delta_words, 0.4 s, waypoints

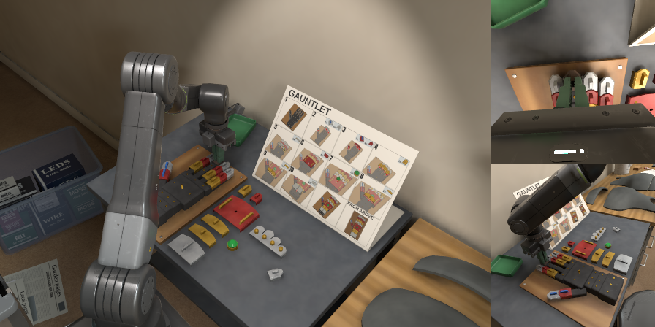R -88 1021 1108, 0 100 0, 72 0 -69, 5. Base. Camera 1057, 0 69 73, 100 0 0

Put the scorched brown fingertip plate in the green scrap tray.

R right 6 up 28 away 1 tipaway 0 close 5 B500500500
